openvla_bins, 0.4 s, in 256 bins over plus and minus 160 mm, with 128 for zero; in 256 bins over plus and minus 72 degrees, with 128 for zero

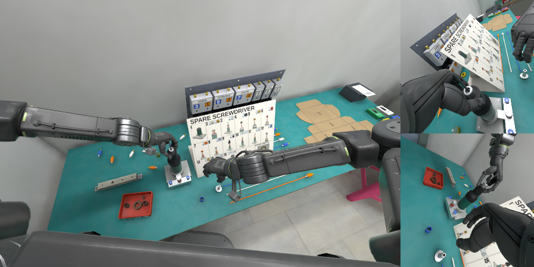R 50 162 551, 0 61 79, -83 -44 34, 31, tips 13 18 105, 20 61 105, 5 61 105, -8 34 56, -18 33 50. L -118 72 590, 15 73 67, -58 61 -54, 25, tips 30 -21 103, 18 -61 105, 2 -55 103, -8 -33 51, -17 -33 46. Base. Head 4 52. Camera 700, 0 -61 -79

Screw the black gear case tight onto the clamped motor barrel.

128 129 127 128 128 128 97 128 128 128 128 128 128 128 128 128 128 128 128 128 128 128 128 129 127 128 128 128 39 133 128 128 128 127 128 127 128 126 128 127 126 128 127 127 128 128 128 128 128
